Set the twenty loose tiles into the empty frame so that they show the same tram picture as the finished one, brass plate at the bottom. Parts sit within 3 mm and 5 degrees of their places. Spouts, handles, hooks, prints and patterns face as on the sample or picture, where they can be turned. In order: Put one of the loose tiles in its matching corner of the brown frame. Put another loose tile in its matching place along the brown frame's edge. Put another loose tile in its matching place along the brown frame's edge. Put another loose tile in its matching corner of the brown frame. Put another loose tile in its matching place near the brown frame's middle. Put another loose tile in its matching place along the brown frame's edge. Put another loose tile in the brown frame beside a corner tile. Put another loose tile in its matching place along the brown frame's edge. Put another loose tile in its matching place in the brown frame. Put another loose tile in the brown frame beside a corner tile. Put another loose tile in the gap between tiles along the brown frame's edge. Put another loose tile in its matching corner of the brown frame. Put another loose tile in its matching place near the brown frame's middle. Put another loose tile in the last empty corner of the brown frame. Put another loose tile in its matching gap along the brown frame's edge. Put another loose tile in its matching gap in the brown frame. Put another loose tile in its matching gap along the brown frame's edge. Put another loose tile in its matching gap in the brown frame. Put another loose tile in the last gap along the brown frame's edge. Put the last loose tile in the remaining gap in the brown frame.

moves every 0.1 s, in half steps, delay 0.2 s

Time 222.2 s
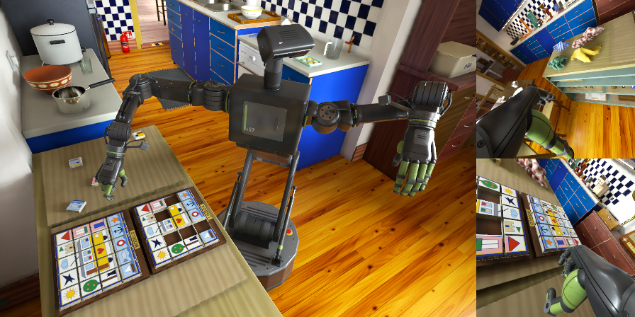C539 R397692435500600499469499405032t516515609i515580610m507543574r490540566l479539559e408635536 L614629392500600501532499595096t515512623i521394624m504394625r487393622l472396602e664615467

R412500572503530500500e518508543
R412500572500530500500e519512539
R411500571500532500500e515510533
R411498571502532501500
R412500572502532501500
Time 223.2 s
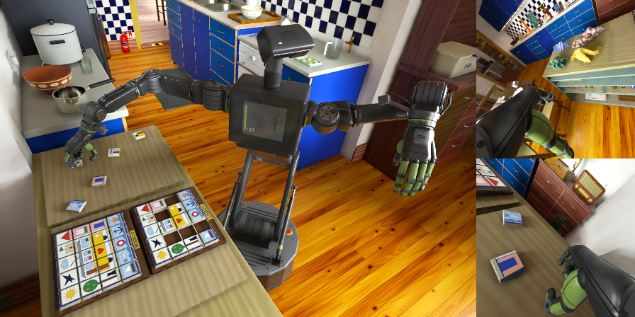C539 R349693474500600499422500438032t516515609i515580610m507543574r490540566l479539559e414636550 L614628392500600501532499595096t515512623i521394624m504394625r487393622l472396602e664615467

R465520524502514501500
R482518511
R494510505
hold
hold
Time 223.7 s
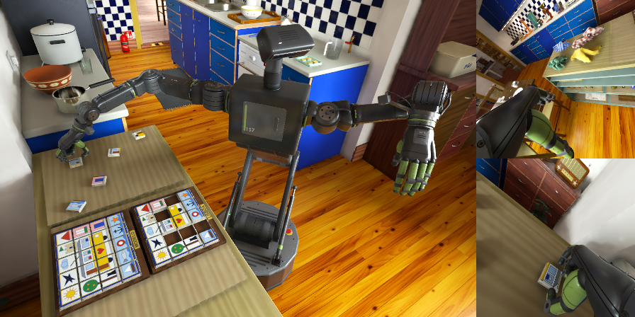C539 R338698483500600500414500449032t516515609i515580610m507543574r490540566l479539559e413636548 L614628392500600501532499595096t515512623i521394624m504394625r487393622l472396602e664615467

hold
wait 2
R501498496
R502498494
R502498494
hold
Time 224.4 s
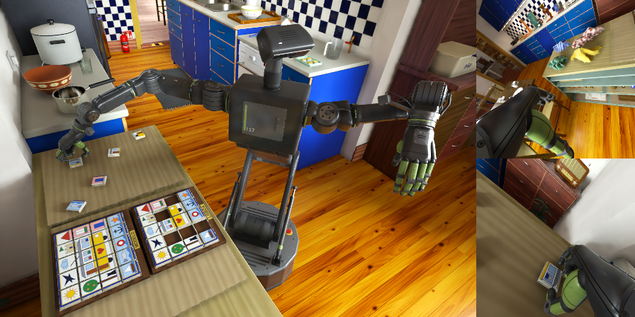C539 R338698482500600500414500449032t516515609i515580610m507543574r490540566l479539559e413636548 L614628392500600501532499595096t515512623i521394624m504394625r487393622l472396602e664615467

hold
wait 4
R501502496500502500500
R500506493
R500510493
R501512496
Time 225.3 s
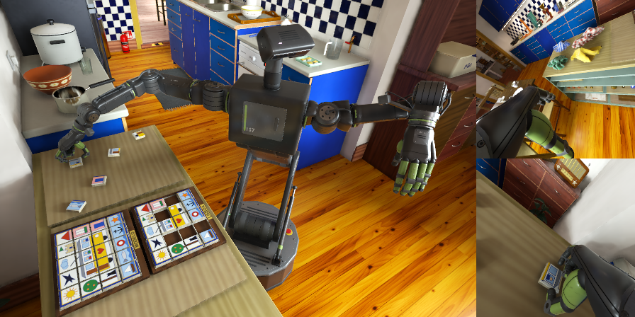C539 R338699481500600500414500450032t516515609i515580610m507543574r490540566l479539559e412636547 L614628392500600501532499595096t515512623i521394624m504394625r487393622l472396602e664615467

R501512498
R501510498
R501506498
hold
hold
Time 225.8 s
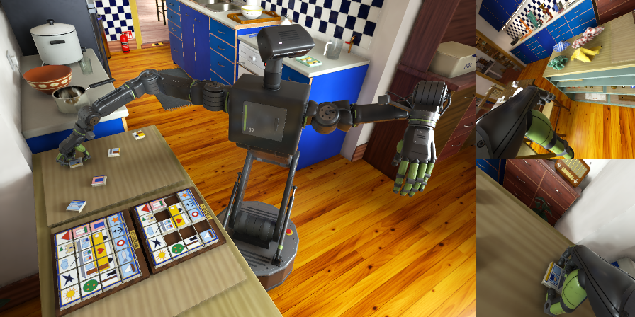C539 R339702481500600500414500449032t516515609i515580610m507543574r490540566l479539559e412636546 L614628392500600501532499595096t515512623i521394624m504394625r487393622l472396602e664615467

Rt501504498i501495498
hold
Rt501504498
Rt499500500i500501500
Rt499504500i500496499m500500498r500500498l500500499
Rt500509499i501491498m500500497r500500497l500500497
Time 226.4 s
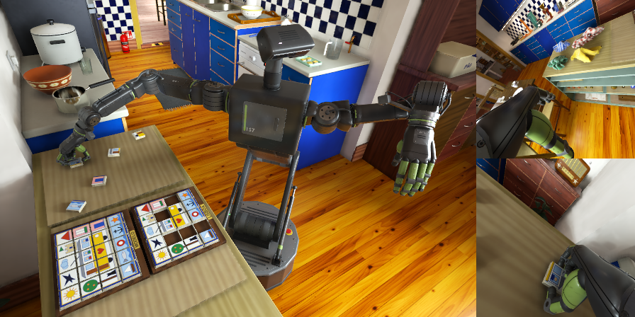C539 R339702481500600500414500449028t516517607i516577608m507543574r490540566l479539559e412636546 L614628392500600501532499595096t515512623i521394624m504394625r487393622l472396602e664615467

Rt501510498i502490497m500500497l501500497
Rt502512496i502488496m500500497r500500497
Rm500500497r500500497l501501498
Rm500500497l500500498
Rt500512497m500500497r500500497l500500498
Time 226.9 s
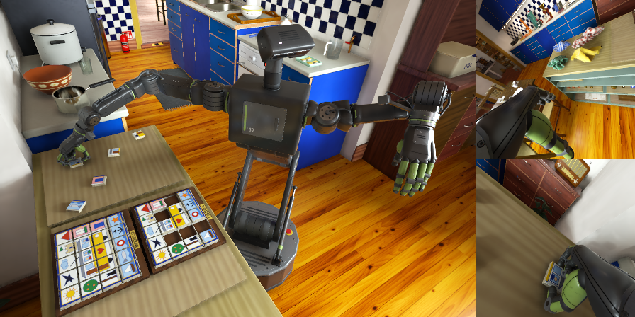C539 R339702481500600500414500449026t517519607i516576608m507543570r490540562l479539556e412636546 L614628392500600501532499595096t515512623i521394624m504394625r487393622l472396602e664615467

Rm500500497l500500498
R501490498m500500497r500501497l500501498
R502478497e504506505
R516464489500494500500m500501498l500501498e508506513
R535454476500486500500r499501499e508506516
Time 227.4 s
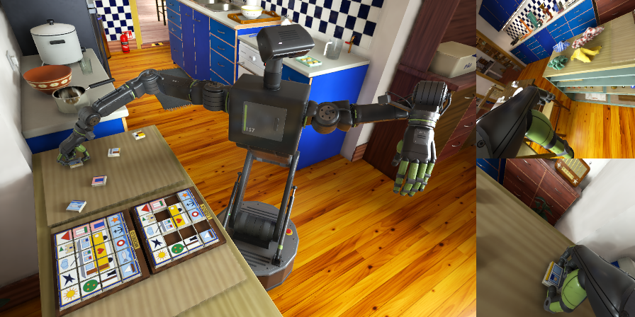C539 R339701481500600500414500450026t516519607i516576608m507543565r490541558l479540553e412636547 L614628392500600501532499595096t515512623i521394624m504394625r487393622l472396602e664615467

R558456461500476500500e510504520
R578466448500468500500e508504516
R587480443500464500500m500501499r500502499l500501500e506502512
R588490441500462500500e502500504
R590498442501462498500e500500500
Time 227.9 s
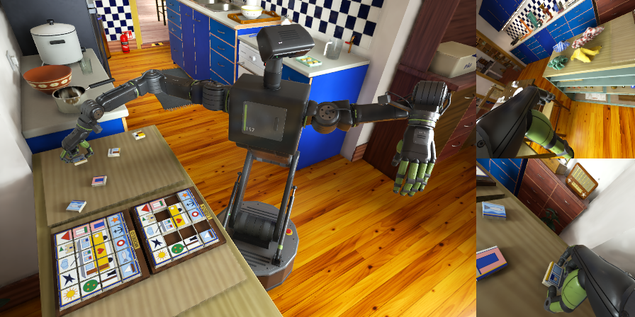C539 R352691472499600500425499434026t516519607i516576608m507545563r490542557l478541551e415637551 L614628392500600501532499595096t515512623i521394624m504394625r487393622l472396602e664615467

R588498441500462497500e496500492
R588498441500462497500
R588498441500462500500
R590500442500462500500
R590500442500462500500
